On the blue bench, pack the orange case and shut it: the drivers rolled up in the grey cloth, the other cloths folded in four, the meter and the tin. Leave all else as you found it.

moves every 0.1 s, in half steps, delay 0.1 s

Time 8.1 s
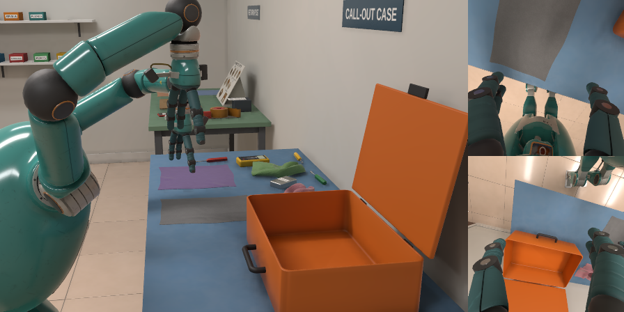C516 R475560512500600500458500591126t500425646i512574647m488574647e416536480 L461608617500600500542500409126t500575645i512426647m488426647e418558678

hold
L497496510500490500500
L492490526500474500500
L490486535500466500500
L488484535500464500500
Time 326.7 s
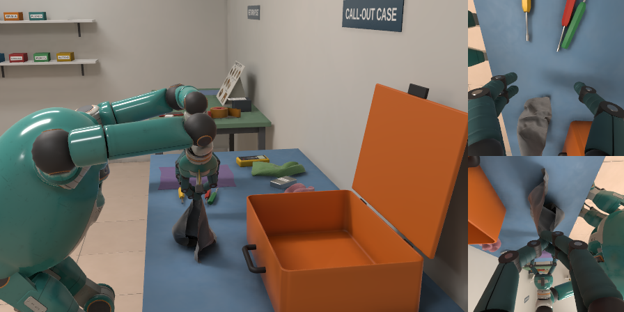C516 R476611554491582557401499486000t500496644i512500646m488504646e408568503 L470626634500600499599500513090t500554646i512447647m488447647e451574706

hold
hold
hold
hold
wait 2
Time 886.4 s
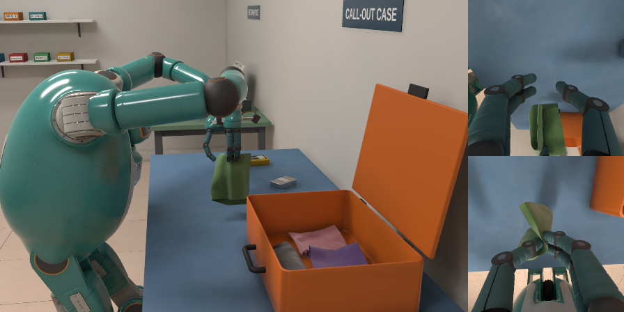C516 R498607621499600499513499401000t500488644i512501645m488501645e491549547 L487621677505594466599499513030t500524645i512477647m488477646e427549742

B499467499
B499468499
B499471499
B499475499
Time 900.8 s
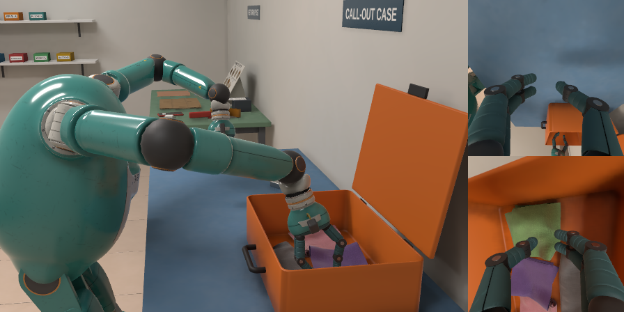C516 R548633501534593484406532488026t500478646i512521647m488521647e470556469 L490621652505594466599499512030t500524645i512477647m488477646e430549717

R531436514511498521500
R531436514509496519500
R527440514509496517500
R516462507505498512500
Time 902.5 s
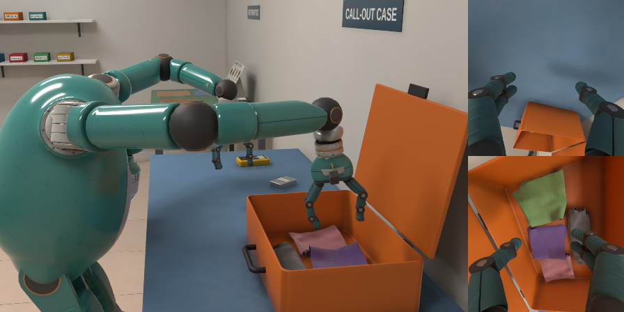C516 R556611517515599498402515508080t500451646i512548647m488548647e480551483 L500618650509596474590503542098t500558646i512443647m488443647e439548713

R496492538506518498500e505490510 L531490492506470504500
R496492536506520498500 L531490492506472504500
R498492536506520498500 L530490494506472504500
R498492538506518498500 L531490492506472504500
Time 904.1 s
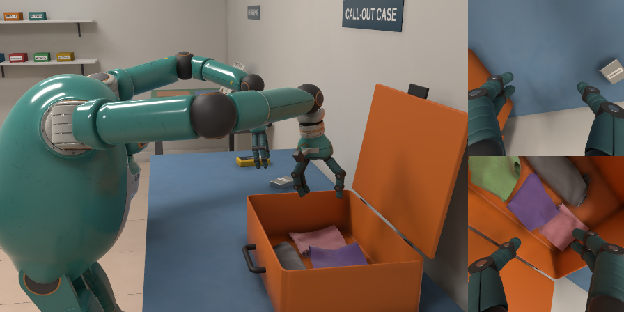C516 R552609553518598502423512563082t500450646i512549647m488549647e488549499 L523614643516599495518502598101t500560646i512441647m488441647e458545695

R497504546504520500500 L523498491500468500500
R495504546504518500500 L523500491500468498500
R495502546504518500500 L521500491500468498500
R497502542502518500500 L520500493500470498500
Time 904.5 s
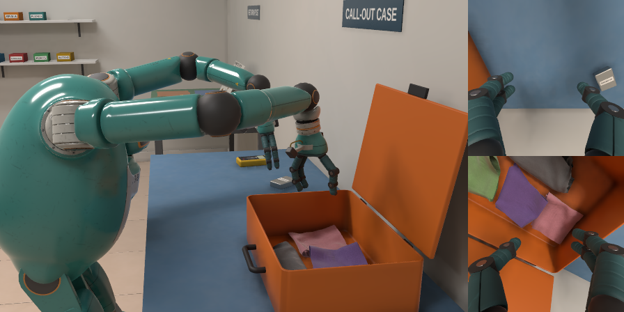C516 R551610564518598502434510574082t500450646i512549647m488549647e491550506 L528614642517599499494502600101t500560646i512441647m488441647e462545690

R498502526 L512500495500482500500
hold
R500500500
R500500500502500500500
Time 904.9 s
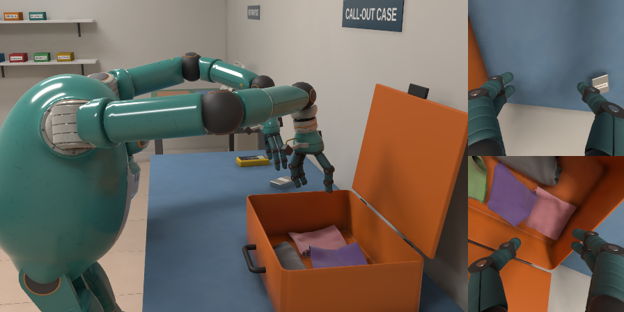C516 R551610569518598502440510579082t500450646i512549647m488549647e492550511 L531614641517599502480501598101t500560646i512441647m488441647e464545687

R500500500
B500501500
B500503500
B500506500
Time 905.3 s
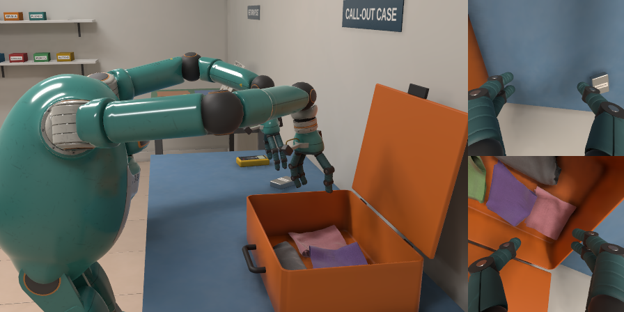C516 R551610569518598502440509579082t500450646i512549647m488549647e492550511 L531614641517599502480501598101t500560646i512441647m488441647e464545687

B500510500
B500513500
B500515500
B500517500
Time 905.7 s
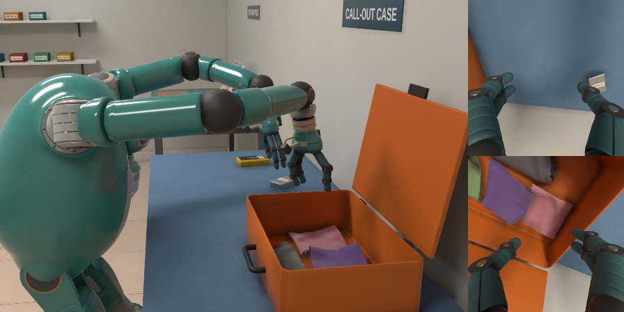C516 R550610573518598503440509579082t500450646i512549647m488549647e491550515 L531614645517599502480501598101t500560646i512441647m488441647e464545691

B500520500
B500522500
B500524500
B500526500
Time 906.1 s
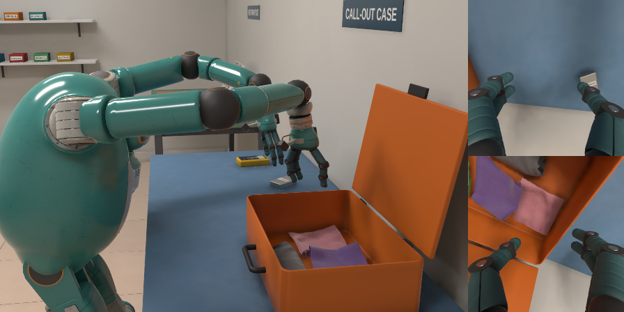C516 R549610582518598502440509579082t500450646i512549647m488549647e490550523 L529614653517599502480501598101t500560646i512441647m488441647e463545700

B500529500
B501531500
B501532500
B500533500
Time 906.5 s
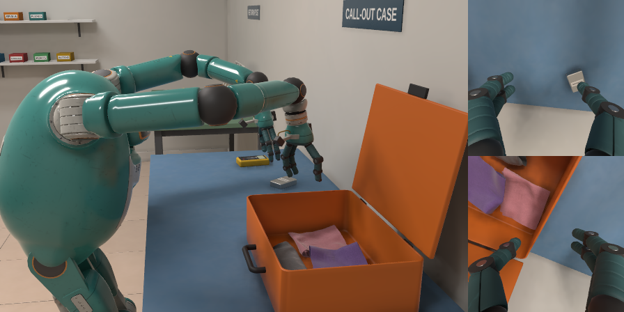C516 R548610594518598502440509579082t500450646i512549647m488549647e489550536 L528614665517599502480501598101t500560646i512441647m488441647e461545712

B500535500
B500536500
B500537500
B500538501
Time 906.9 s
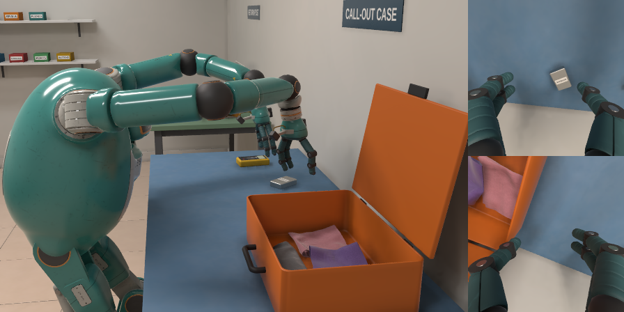C516 R546610609518598502440509579082t500450646i512549647m488549647e487550551 L526614681517599502480501598101t500560646i512441647m488441647e459545727

B500539501
B500539500
B500539500
B500539500
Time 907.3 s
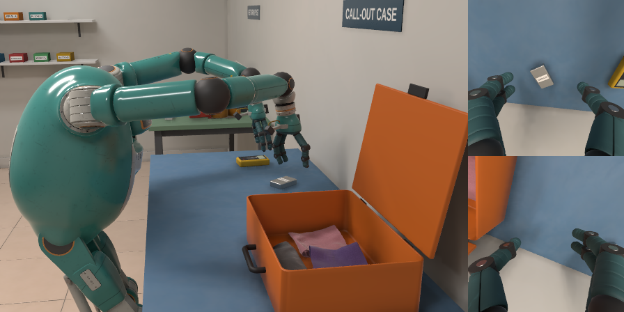C516 R544610627518598502440509579082t500450646i512549647m488549647e485550568 L524614698517599502480502598101t500560646i512441647m488441647e457545744

B500539500
B501539500
B501538500
R500500500 B500537500
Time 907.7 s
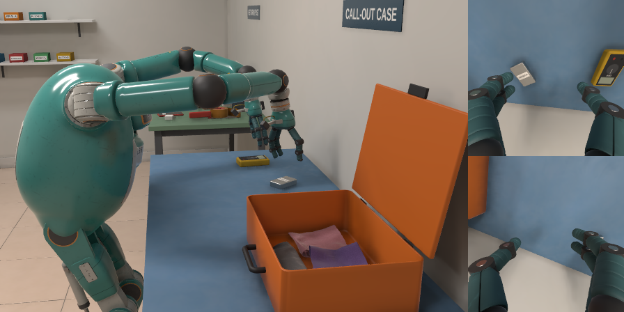C516 R541610644518598502440509579082t500450646i512549647m488549647e483550585 L522614715517599502480502598101t500560646i512441647m488441647e455545762

B500536500
B500536500
B500534500
B500533500
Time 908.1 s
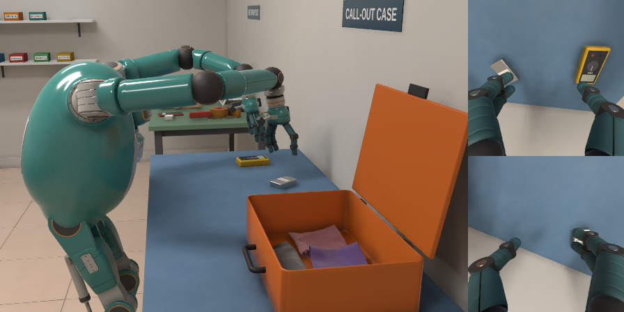C516 R539610660518598502440509579082t500450646i512549647m488549647e480550601 L520614731517599502480502598101t500560646i512441647m488441647e453545778

B500531500
B500529500
B500527500
B500525500
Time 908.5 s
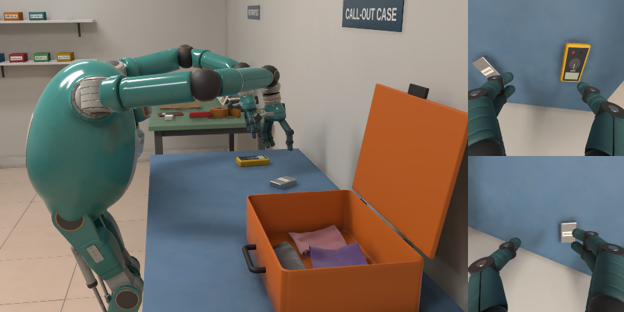C516 R538610674518598502440509579082t500450646i512549647m488549647e479550615 L518614745517599502480502598101t500560646i512441647m488441647e451545791

B500523500
B500521500
B500518500
B500515500
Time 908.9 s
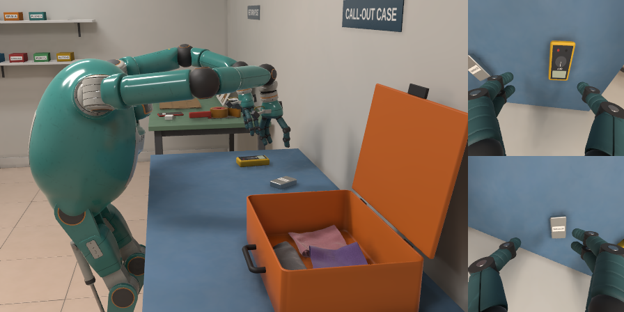C516 R536610684518598502440509579082t500450646i512549647m488549647e477550625 L516614755517599502480502598101t500560646i512441647m488441647e450545802

B501513500
B501511500
B500508500
B500505500
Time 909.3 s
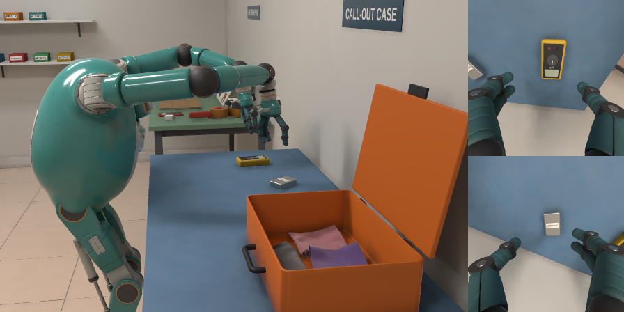C516 R536610690518598502440509579082t500450646i512549647m488549647e477550631 L516614761517599502480502598101t500560646i512441647m488441647e449545808

hold
hold
hold
hold
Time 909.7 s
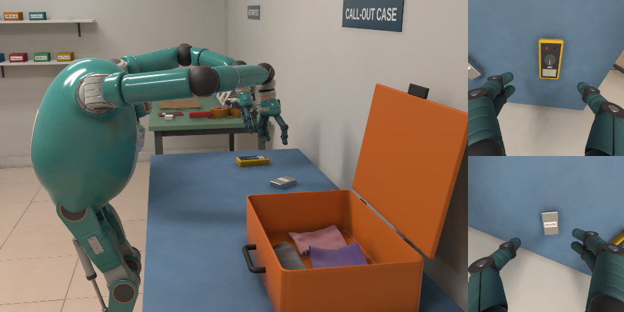C516 R536610691518598502440509579082t500450646i512549647m488549647e477550632 L516614762517599502480502598101t500560646i512441647m488441647e449545809

hold
R508534508500498500500t500502500i500499500m500499500 L504528504t500498500i500501500
R517570515500496500500t500507500i500495500m500496500 L506558506500498500500t500492501i500505501m500505501
R521586517498496500500t500503500i500498500m500498500 L508574508t500497500i500503500m500503500
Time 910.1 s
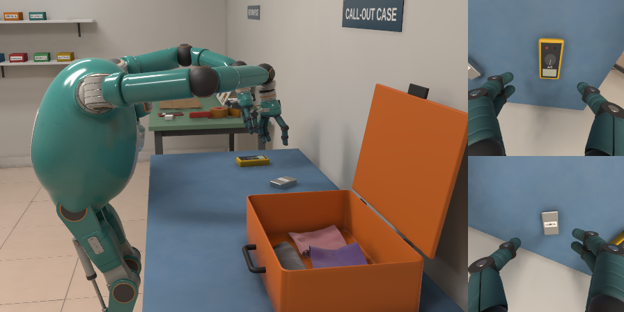C516 R536612692518598503439509579081t500451646i512549647m488549647e477552633 L516616763517598502480502598101t500559646i512441647m488441647e449546809

R523578517498494500500t500508499i500494500m500494500 L510566509500498498500t500494501i500505501m500505501
R519580517500494500500t500497500i500501500m500501500 L508566506500498498500t500487500i500511501m500510501
R517576517500496498500m500501500 L506566506500498500500t500501500i500502500m500501500
R511560511t500495500 L504554504t500494500i500507500m500507500
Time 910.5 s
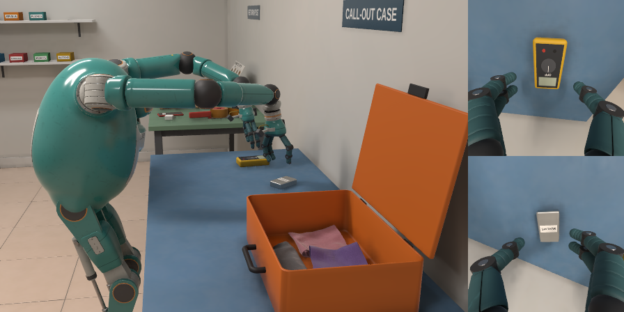C516 R540631696517599503436509576071t500457646i512545647m488545647e478562641 L518631764517598502478502598087t500551646i512447647m488447648e451554808

R506542502 L502538502t500508499i500495499m500496499
R502534498 L500532502i500495499m500496499
R500536500 L500534500
R500534500 L500534500
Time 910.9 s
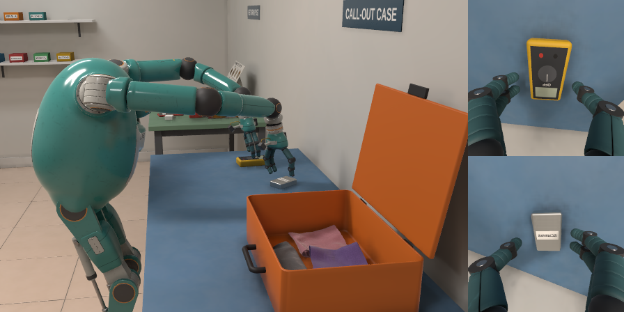C516 R542642697517598503436509576078t500452646i512547647m488547647e478568645 L518641765517599502478502597088t500553646i512448647m488448647e452560807

R502530500 L502530500
R500520500 L502518500
L500506500
R500498500
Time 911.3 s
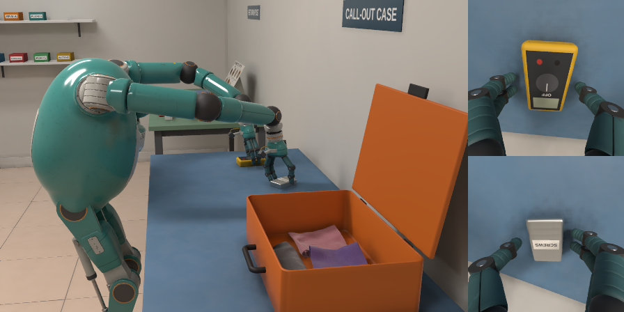C516 R542648697517598503435509576078t500452646i512547647m488547647e478572647 L519647765517599502478502597093t500556646i512445646m488445647e452564806

hold
Rt500505500i500496500m500496500 L500502500t500493500i500505500m500504500
R500502500i500495500 L500504500t500492500m500505500
Rt500505500m500495500 L500504500i500505500m500505500
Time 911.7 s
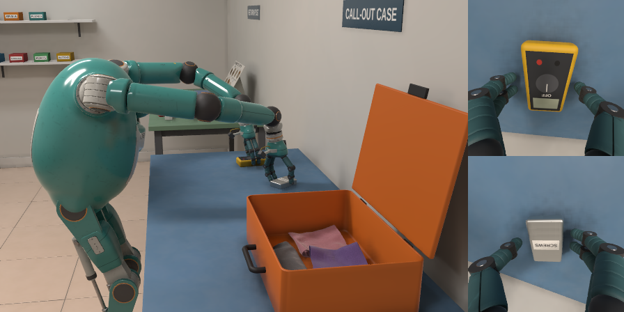C516 R542648697518598503436510576074t500454646i512545647m488545647e478572646 L518648765517599502478502597088t500552646i512447646m488447647e452564806

R500502500t500504500i500495500m500495500 L500504500t500498500i500505500m500505500
Rt500504500i500495500m500495500 Lt500501500i500505500m500505500
Rt500504500i500495500m500495500 Lt500501500i500505500m500505500
Rt500505500i500495500m500495500 Lt500498500i500505500m500505500
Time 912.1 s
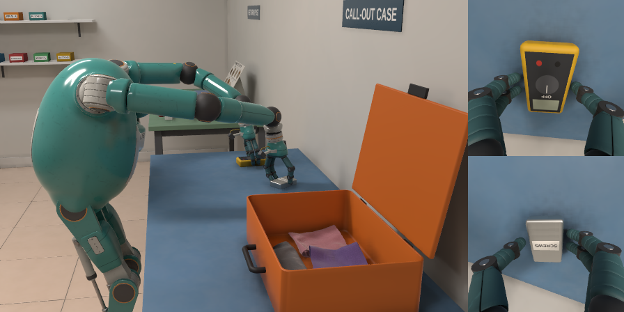C516 R542649697518598503436510576064t500459646i512540647m488540647e478572647 L519648765517598502478502597079t500549646i512453646m488453647e452564806

Rt500505500i500495500m500495500 Lt500497500i500505500m500505500
Rt500505500i500495500m500495500 Lt500496500i500505500m500505500
Rt500505500i500495500m500495500 Lt500497500i500505500m500505500
Rt500500499i500499500m500495500 Lt500497500i500505500m500505500
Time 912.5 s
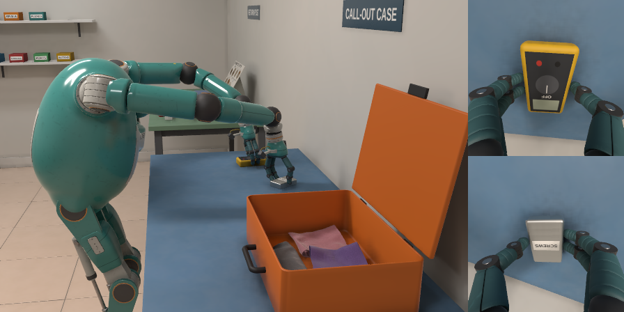C516 R542649697518598503436510576054t500464646i512535647m488535647e478572647 L518648765517599502478502597070t500546646i512459646m488458647e452564806

Rt500507499i500495499m500495499 Lt500496500i500505500m500505500
Rt500515497i500489498m500490498 Lt500499500i500501500m500501500
Rt500522495i500485497m500485497 Lt500492500i500505500m500505500
Ri500485497m500485497 Lt500484498i500511499m500511499
Rt500521494i500484496m500484496 Lt500478497i500516498m500516498
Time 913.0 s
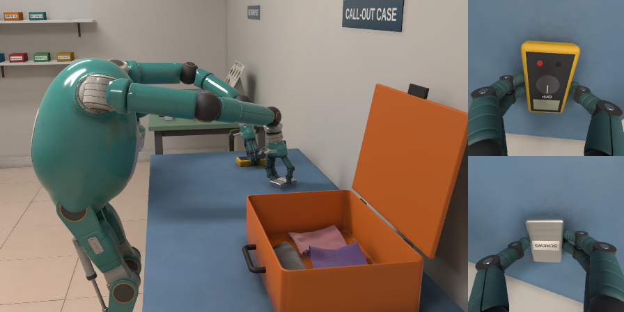C516 R542648697518598503436510576050t500466645i512533647m488533647e478572647 L518648765517598502478502597066t500544646i512461647m488461647e452564806

Rt500519495
Rt500518495i500485497m500485497 Lt500478496i500518497m500517497
hold
Li500517497
hold
R500506498 L500498500
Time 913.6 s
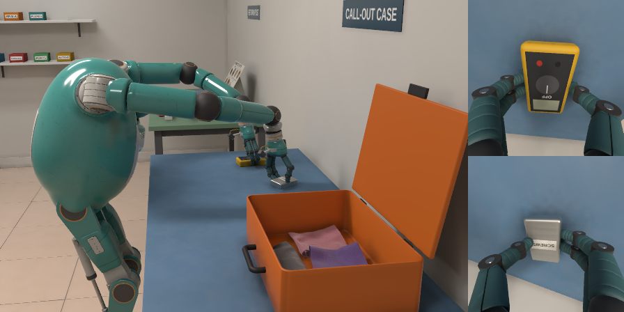C516 R542648697518598502436510576041t500471644i512529646m488529646e478572647 L518648765517598502478502597064t500543645i512462647m488462647e452564806

R500500498500500502500 L500490498
R500492496 L502482498
R500484498500498502500 L504476498
R500480500 L502476500500498500500
R498482500 L500476500
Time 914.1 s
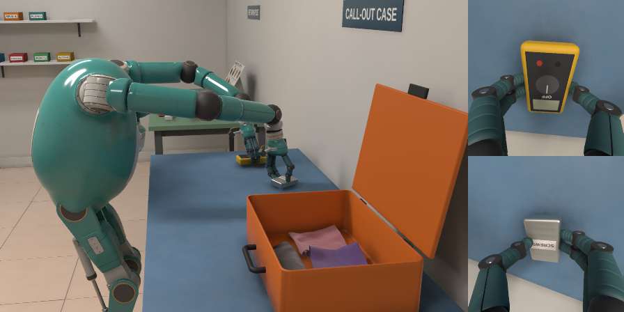C516 R542646697517598502435510575041t500471645i512529646m488528646e478571646 L519645765517599502478502597064t500543645i512462647m488462647e452563806

R500484498 L500478500
R500490500
R500496500
hold
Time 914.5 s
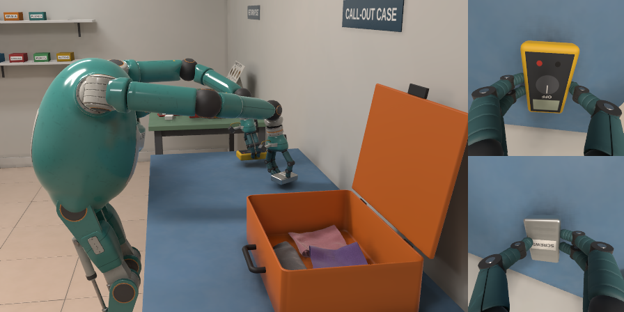C516 R542643697517599502435510575041t500470645i512529646m488528646e478569646 L519641765517599502477502597064t500543645i512462647m488462647e452560806

hold
hold
R500506500
R500510500
R500512500
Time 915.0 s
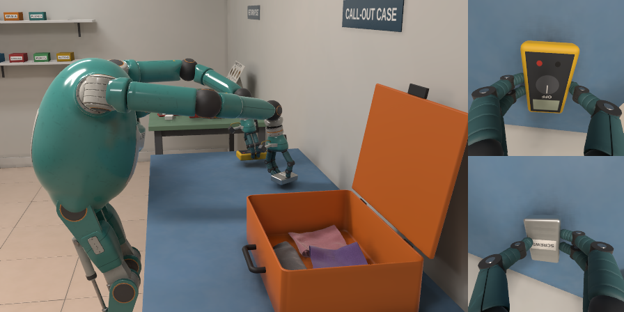C516 R542643697517599502435509575041t500470645i512529646m488528646e478569646 L519641765517599502477502597064t500543645i512462647m488462647e452560806

R500512500
R500512500500502500500
R500512500
R498512502
